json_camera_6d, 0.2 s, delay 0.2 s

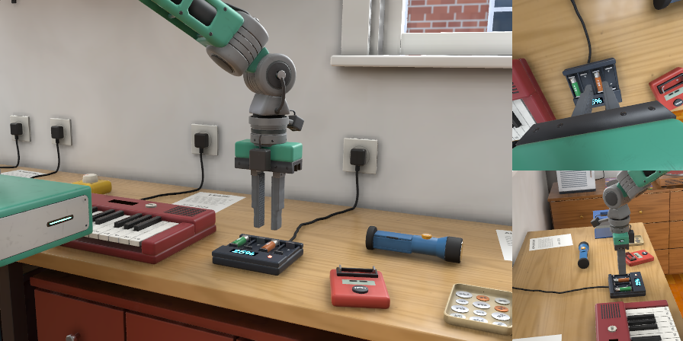R 21 91 1002, -1 98 19, 90 9 -43, 22. Camera 355, 1 -98 -19
{"arm": {"position": [0.021, 0.091, 1.002], "rotation": [0.440, -0.170, 0.882, 0.898, 0.090, -0.431], "gripper": 0.022}}

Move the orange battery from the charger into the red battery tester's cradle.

{"arm": {"position": [0.024, 0.119, 1.006], "rotation": [0.440, -0.169, 0.882, 0.898, 0.091, -0.431], "gripper": 0.022}}
